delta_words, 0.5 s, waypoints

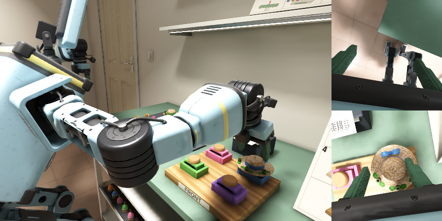R 265 300 529, 35 90 27, 61 0 -79, 68. L -453 201 1071, 0 100 0, 73 0 -69, 110. Base. Camera 407, 0 31 95, 100 0 0

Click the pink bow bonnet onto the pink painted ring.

R left 55 up 14 away 190 tipaway 0 L right 0 B500500500
